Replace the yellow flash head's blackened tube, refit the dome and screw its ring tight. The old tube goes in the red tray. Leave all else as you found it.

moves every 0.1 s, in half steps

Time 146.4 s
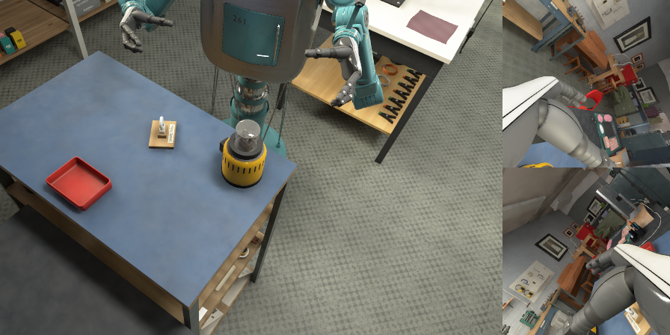C553 R449653464582490444444504417096t515488623i521606624m504606625e424706567 L550629407422493438444462574096t515512623i521394624m504394625e604688465

hold
B503504505
B511513519
B522525536
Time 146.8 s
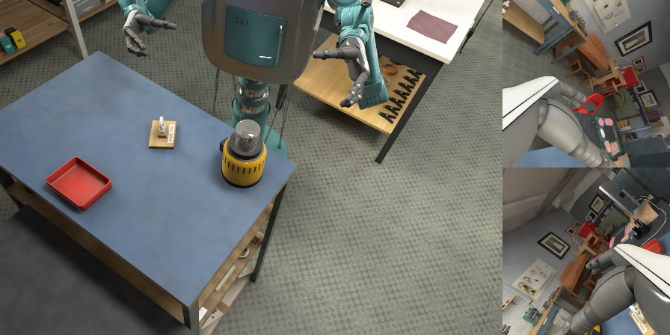C553 R455653458584489447447504415096t515488623i521606624m504606625e426706562 L557629405424493435442463572096t515512623i521394624m504394625e608688465

B530535549
B534540556
B533540556
B529536550
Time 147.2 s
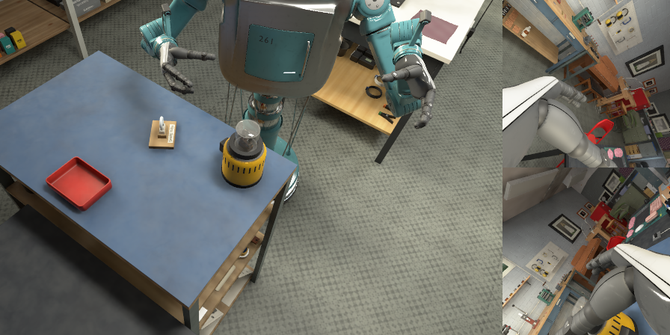C553 R486653429592490462462505407096t515488623i521606624m504606625e438706528 L596629393436494423431462561096t515512623i521394624m504394625e634688462

B522527538
B512514521
hold
hold
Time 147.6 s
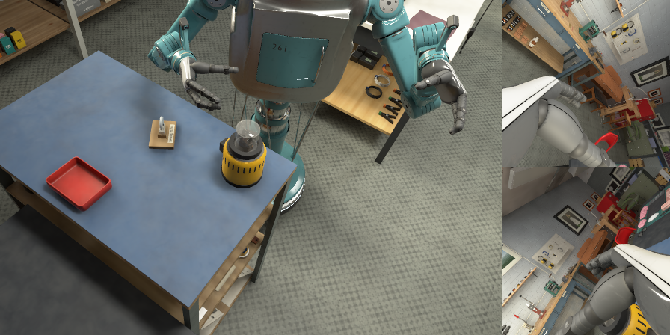C553 R497653421594490467467504406096t515488623i521606624m504606625e446706513 L608629392440493420427462557096t515512623i521394624m504394625e646688462

hold
hold
hold
hold
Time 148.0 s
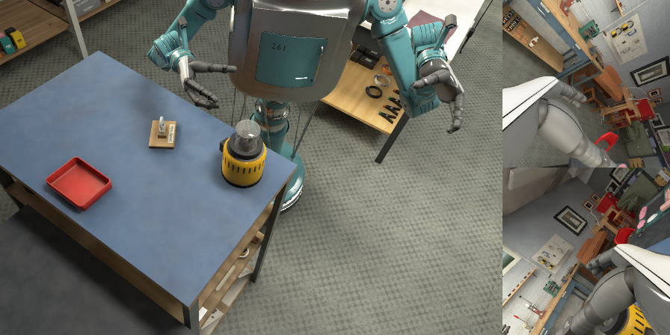C553 R496653421594490467467504406096t515488623i521606624m504606625e446706514 L608629392440493420427462557096t515512623i521394624m504394625e646688462

hold
hold
R516498481504498517500 L485522506501504494500t500498501i500502501m500503500
R532494462508496536500 L463548514504510485500t500496501i500505501m500505500
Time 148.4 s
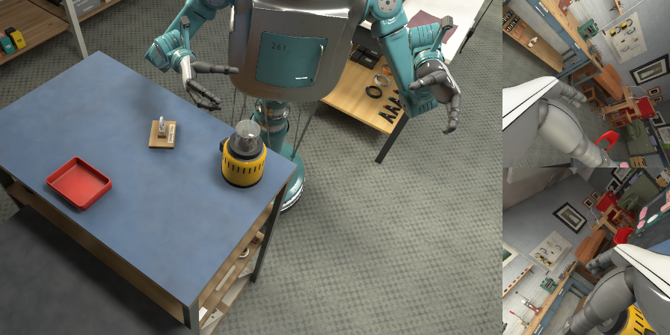C553 R499653419595498468468504405096t515488623i521606624m504606625e444705511 L606632393439496421427464559096t515511623i521396625m504395625e646689463

R536492454511494553500 L448568517508518470500t500496501m500505500
R536494457515492566500 L440578519512528455500t500494501i500506500m500505500
R530496464517492572500 L442574519513534446500i500503500m500501500e540482521
R527500469517494572500e477396374 L450564516515538442500t500491501i500505501m500503500
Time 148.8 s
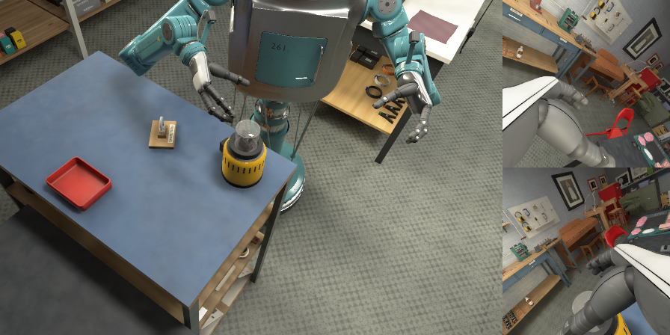C553 R506654410586545475473499404096t515488623i521606624m504606625e432687484 L593649397427525436432482571088t515504625i521402625m504400625e650690468

R526502471517494572500 L456554514516540440500t500499500i500501500m500501500
R526504471517492572500 L458548510516538440500t500492501i500507501m500504500
R526504474515492573500 L469534508513532449500t500502499i500499499m500502500
R528504477516492574500e557406401 L477524506510524463500t500497500i500501500m500502500
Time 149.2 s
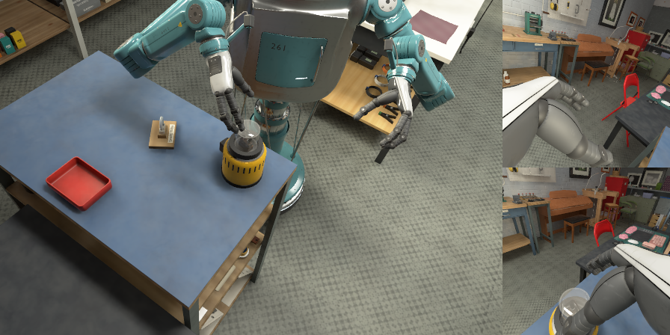C553 R510657405552585487479498402096t515488623i521606624m504606625e438668459 L585659400431559458448499585080t515500625i521406626m504403625e655681464

R529506479516490574500e557390418 L488512504505514479500t500504499i500496499
R528506480517492572500e557382435 L496504501503506493500i500498500
R520506483513494560500e549402455
R513504488509496543500e537430473
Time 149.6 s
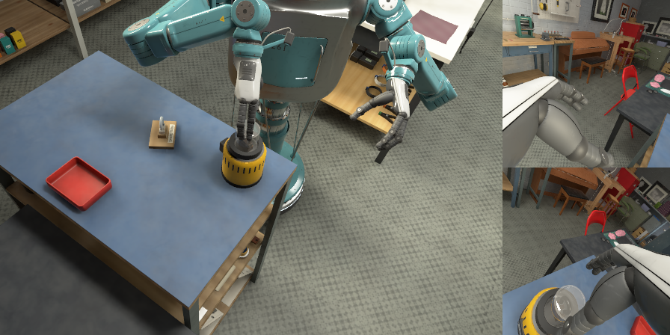C553 R513659402507600499484500401096t515488623i521606624m504606625e450645445 L584661400433564463451500587084t515502624i521403625m504404625e654679462

R508504494505498524500e522462487 L500498500500500500500
R504500499501498509500
R500500500 L500500500
hold
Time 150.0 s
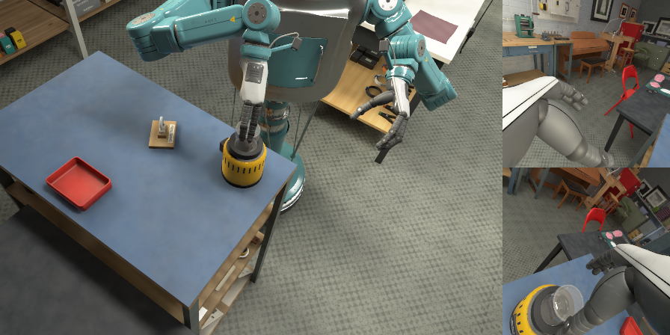C553 R514659401499600500485500401096t515488623i521606624m504606625e453640443 L584661400433564463451500587084t515503624i521403625m504404625e654679462

R500502500499502498500
R500518500500514500500e500494500
R498540501502530499500e504484499
R498556501502540499500e506482498
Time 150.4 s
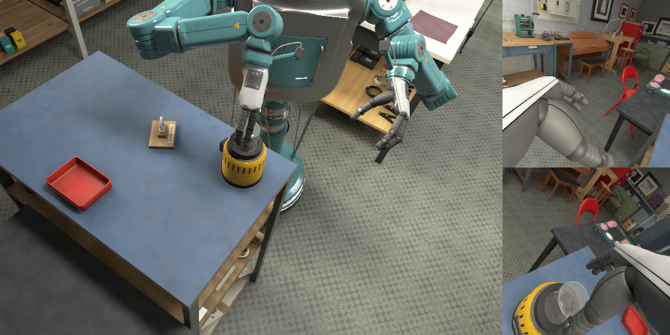C553 R513665401500600501471501404096t515488623i521606624m504606625e453639443 L584661400433564463451500587084t515503624i521403625m504404625e654679462

R497564502502544499500e509486496
R498564501502542499500e519490492
R500560500502538499500e519488492
R500548500502530499500e515486494
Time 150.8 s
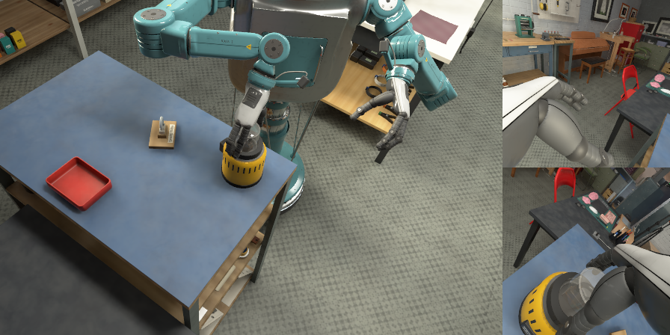C553 R513678402501600502444502417096t515488623i521606624m504606625e456636442 L584661400433564463451500587084t515503624i521403625m504404625e654679462

R500534500500522497500e512486496
R500518500499512498500e506492498
R500506500500504500500e506496498
hold
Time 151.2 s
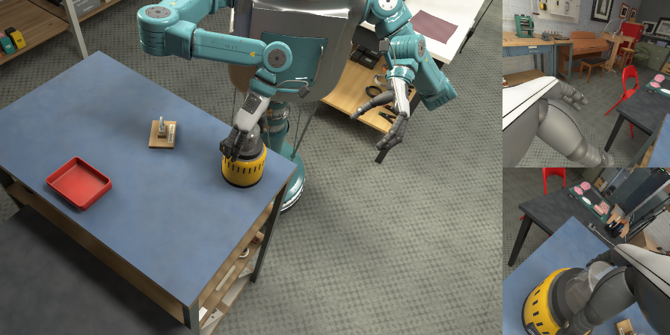C553 R513681402502600501438502422096t515488623i521606624m504606625e458634441 L584661400433564463451500587084t515503624i521403625m504404625e654679462

hold
R498500501i500495501m500495500
R498500501500498500500i500490501m500489500e495488503
R498500501i500488501m500488500e500482503
Ri500489500m500488500e500482503
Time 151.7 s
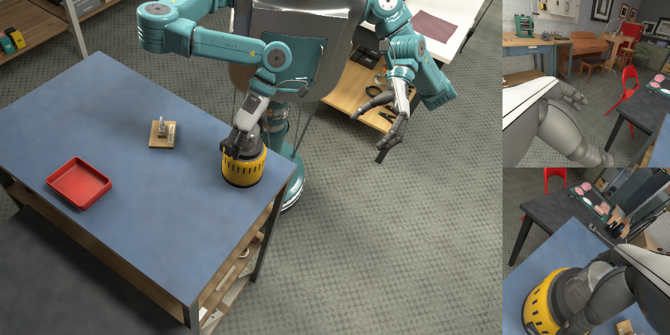C553 R513681402502600501439502421093t515488623i521596626m504597625e458632442 L584661400433564463451500587084t515503624i521403625m504404625e654679462

R500500500500498500500t500507502i500499501m500501500
R500500500500494500500t500519504i499494502m500501500e498484504
R501504502500490500500t500530504i499486502m500497500e496482505
R498508501500482500500t500527503i499481501m500493500e489488508
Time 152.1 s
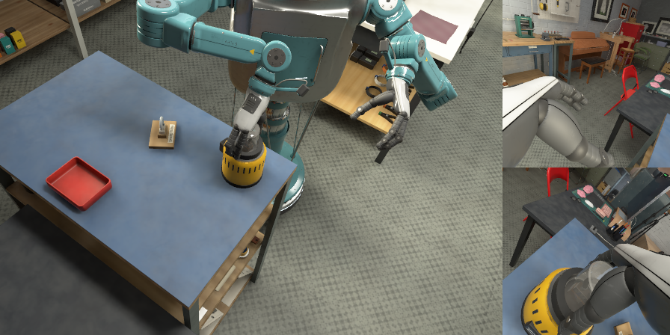C553 R513681402501600501442502419081t516499626i520594626m504596625e457629443 L584661401433564463451500587084t515503624i521403625m504404625e654679462

R497510500502458499500t500525501i500476499m500488499e466500517
R497510500502430499500t498524501e439518529
R498508501502410499500t498525501e425526539
R498504501502400499500t496525501m501491500e425520546
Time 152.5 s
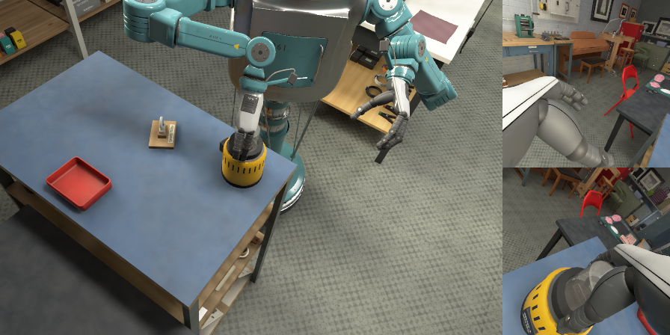C553 R513682402500600502482502402079t518499626i520593626m503593625e447630448 L584661401433564463451500587084t515503624i521403625m504404625e654679462

R497502502502396499500
R497500502502396499500
R497500502502398499500
R496500501500400497500
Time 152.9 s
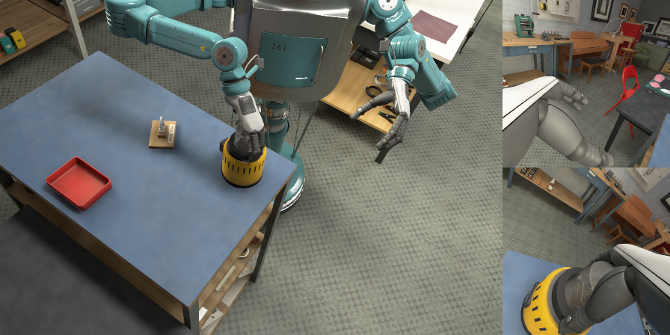C553 R513681402498600502554503416080t516499626i521593626m504594625e436634456 L584661400433564463451500587084t515503624i521403625m504404625e654679462

R496500501500404497500
R494500499500406500500
R494500499500404500500e522512479
R494500499502400499500
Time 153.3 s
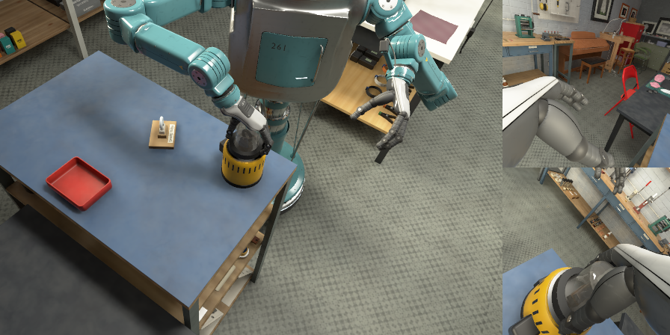C553 R513681403498600500595502470079t515499626i521593626m504594625e437638454 L584661400433564463451500587084t515503624i521403625m504404625e654679462

R493500497500398500500
R495500496500396500500
R495500496501396502500e580502450
R495500496501396502500
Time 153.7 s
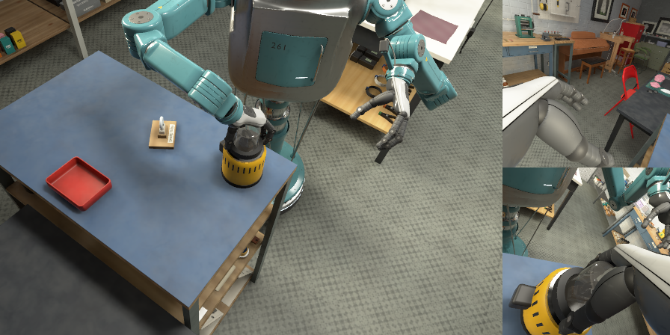C553 R512681403498600499590502543079t515499626i521593626m504594625e450641445 L584661401433564463451500587084t515503624i521403625m504404625e654679462

R497500495500402500500
R498500497500412500500
R498500497498440501500
hold
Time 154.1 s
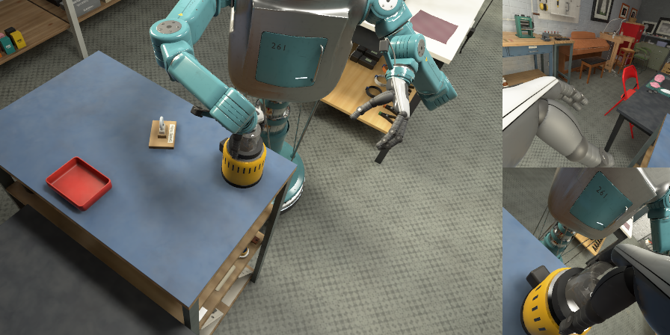C553 R512681403500600498550502587079t514499626i521593626m504594625e466641438 L584661400433564463451500587084t515503624i521403625m504404625e654679462

hold
R500500500500500500500t499523501
hold
hold
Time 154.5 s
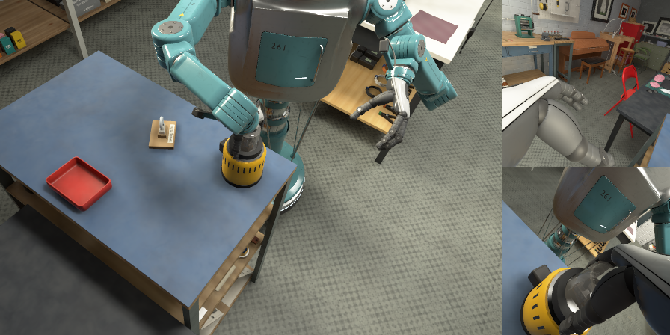C553 R512681403500600498548502588080t514498626i521592626m504594625e466641438 L584661400433564463451500587084t515503624i521403625m504404625e654679462

hold
hold
R500500500
Rt501524502
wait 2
R499500498t500514501i499487500m500494500
R498500497t500502500i500498500m500499500
Rt500499500i500501500m500501500
R498500497501502502500t500498500i500501500m500501500
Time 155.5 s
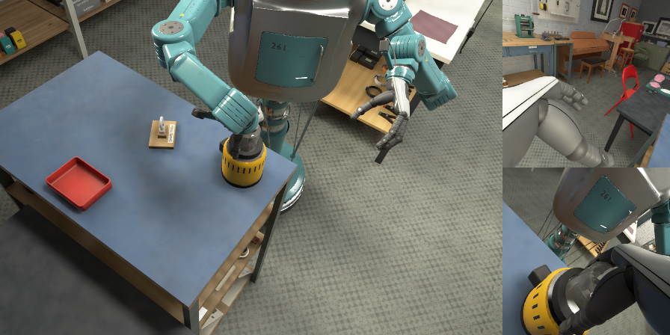C553 R512681403500600498548502588083t514497625i521594626m504595625e466641438 L584661401433564463451500587084t515503624i521403625m504404625e654679462

R499500498501506502500t500498500i500501501m500501500
R500500500500516500500t500498499i500501500m500502500
R500500500500542500500t500495499i500504500m500510500
R500500500500568500500t501493498i500506499m500511500
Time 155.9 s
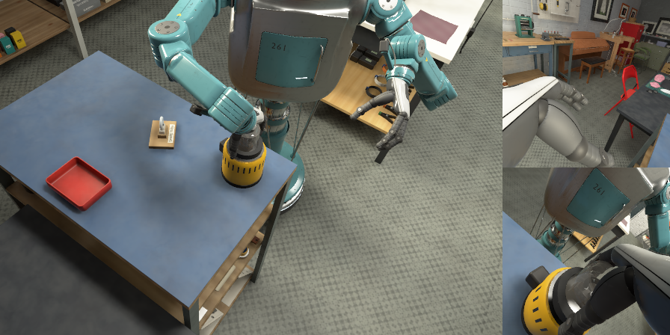C553 R512681402499600498561502579090t514494625i521597626m504600626e463641439 L584661400433564463451500587084t515503624i521403625m504404625e654679462

R500500500500588500500i500507499m500507500e418504536
R501500502500598500500i500506499
R501500502500602500500
R503500500500602497500e424492552
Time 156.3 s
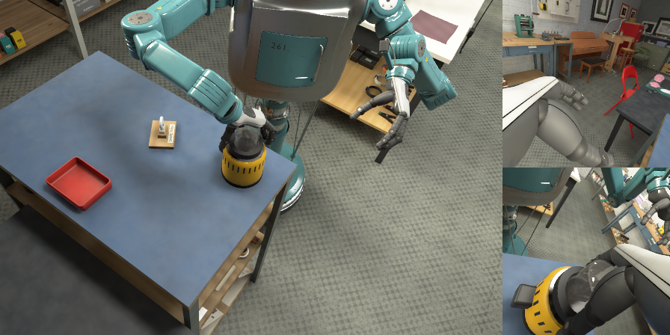C553 R512681403497600499597503523096t515488623i521605625m504607626e446642447 L584661400433564463451500587084t515503624i521403625m504404625e654679462

R502500499500602497500
R501500502499602498500
R503500500499600498500
R503498500499596498500
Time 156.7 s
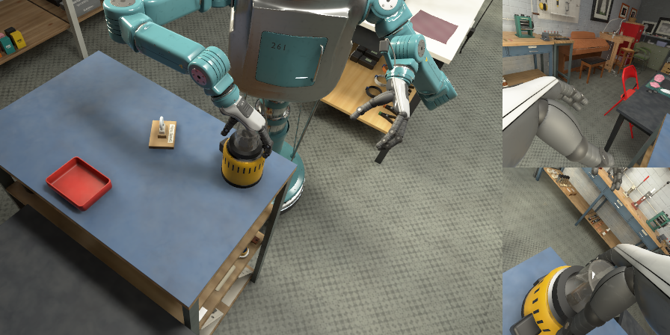C553 R512681403497600501587503450096t515488623i521604625m504607626e435637456 L584661400433564463451500587084t515503624i521403625m504404625e655679462

R502498499500594497500e499468506
R502500499500596497500
R502500499500600500500
R500500497500602500500
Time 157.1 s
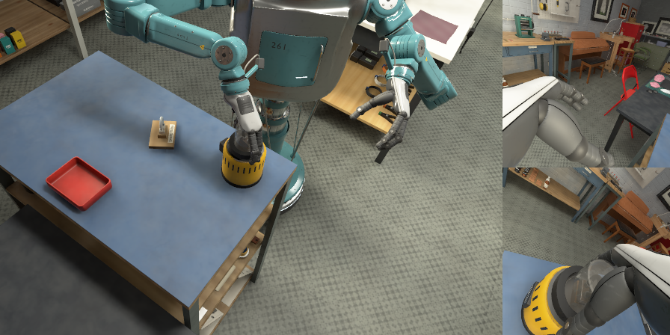C553 R513681403499600502534503406096t515488623i521604625m504607626e438632455 L584661401433564463451500587084t515503624i521403625m504404625e655679463

R500500497500602500500e562478456
R500500497500604500500
R500498497500598500500
R500500500501588502500
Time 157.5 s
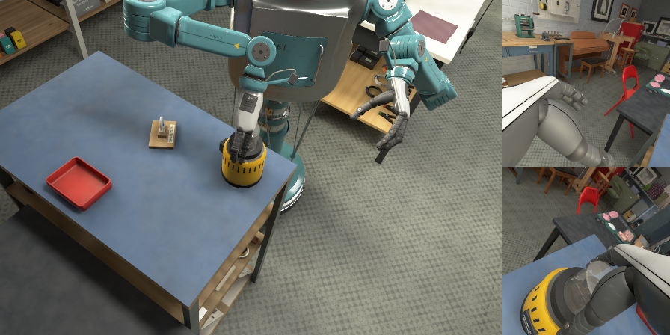C553 R513681402502600501461502408096t515488623i521604625m504607626e451629446 L584661400433564463451500587084t515503624i521403625m504404625e654679462

R500502500501560502500
R500500500501526502500
Re506494498
hold
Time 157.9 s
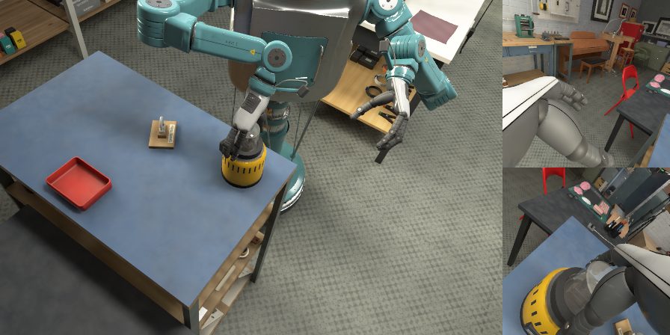C553 R513681402502600501438502422096t515488623i521604625m504607626e458629442 L584661400433564463451500587084t515503624i521403625m504404625e654679462

hold
R503502500500498500500t500505501i500499500m500498500
R504502502500496500500t500511502i500493501m500493500
R504502502500494500500t500508501i500489500m500488500
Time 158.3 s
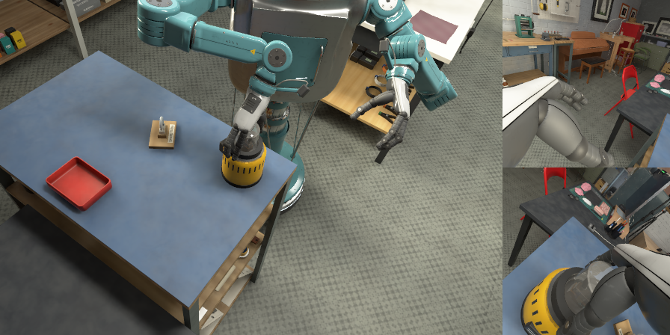C553 R513681402501600501439502421094t515493624i521599626m504604625e458628442 L584661400433564463451500587084t515503624i521403625m504404625e654679462

R501500502500486500500t500506500i500495499m500489500
R501500502500460500500t500503500i500507498m500495500
R501500502500432500500t500499500i500507500m500501500
R501500502500412500500t500511501i500492501m500497500e432502539
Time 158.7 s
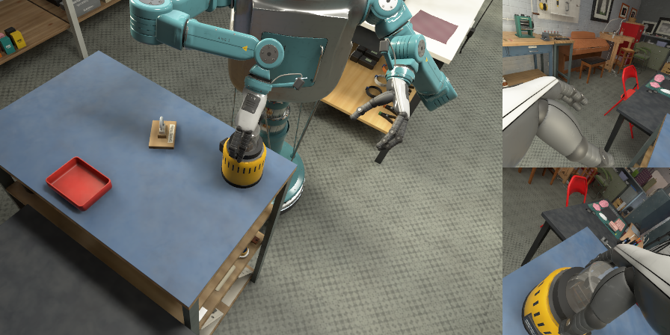C553 R513681402501600502464502407087t515498624i521602625m504596625e452629445 L584661400433564463451500587084t515503624i521403625m504404625e654679462

R500500503502402499500t501523501i500480502m500492500
R500498503502398499500t501532499i499476501m500488500
R498498501499398498500i499481501
R498498501499402498500t500530498i499480500m501488499
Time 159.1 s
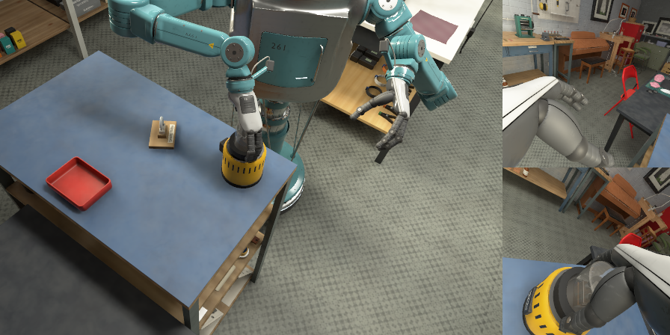C553 R513681403499600502536503407079t516501625i521595626m503595626e438632454 L584661400433564463451500587084t515503624i521403625m504404625e654679462

R497498500499406498500
R497498500502406499500
R497498500502406499500e505514494
R499498498499404498500
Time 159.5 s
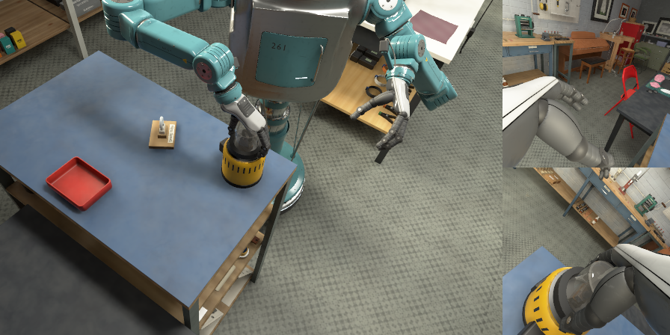C553 R513682403497600501587503452078t516501625i521594626m504595625e435637456 L584661400433564463451500587084t515503624i521403625m504404625e654679462

R499498498499402498500
R499498498502398499500t499529499i499482501
R499498498502396499500
R500498497500396500500
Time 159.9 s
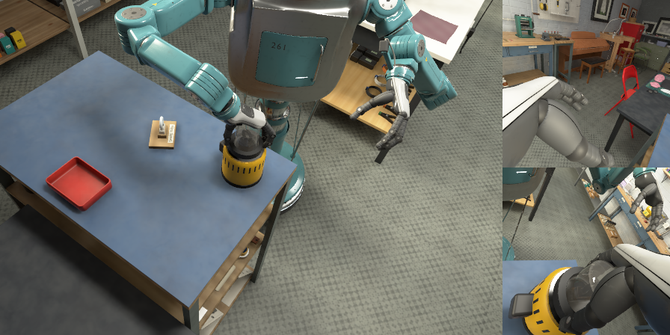C553 R512681403498600499597502523079t516501625i521594626m504595625e446641448 L584661400433564463451500587084t515503624i521403625m504404625e654679462

R502498499500396500500e590496448
R502498499503402500500
R502498499501410502500
R502498499500436500500t498530499
